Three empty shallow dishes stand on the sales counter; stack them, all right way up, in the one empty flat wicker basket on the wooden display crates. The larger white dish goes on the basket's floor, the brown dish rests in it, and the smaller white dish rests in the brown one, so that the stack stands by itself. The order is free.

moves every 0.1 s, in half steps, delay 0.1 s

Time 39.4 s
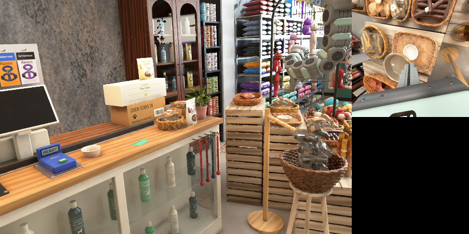C513 R711578741498592538506538408003e680526673

R499530514499498498500
R500548521497498500500
R498562528498496501500
R499574533497496500500e530548516
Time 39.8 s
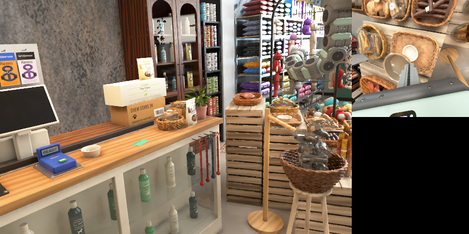C513 R711585744498593536507537407003e682529674

R499578538497496500500e537556518
R499582535498496501500e539548517
R498584531498496501500
R498582525498496501500
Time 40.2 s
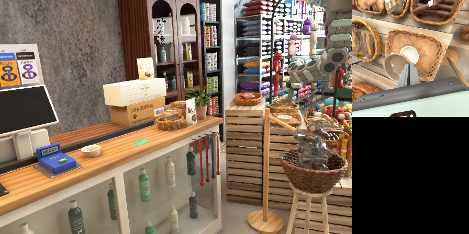C513 R711603751497595532510532406003e689540678

R499576520
R499570511
R497566503
R500552500
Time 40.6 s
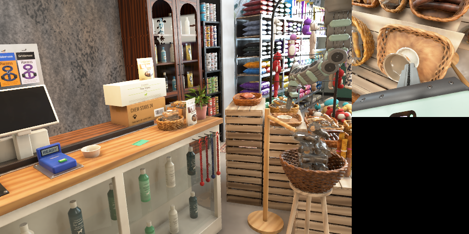C513 R711621756497595531511531405003e696548681

R498536501
R498516501
hold
hold
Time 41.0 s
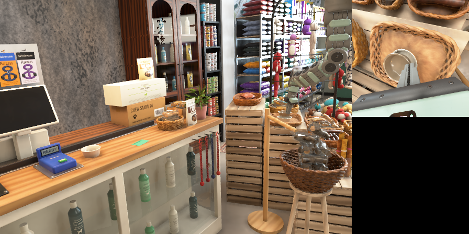C513 R711629756496595531511532406003e699552680

hold
R500510500
R500522500
R500526500
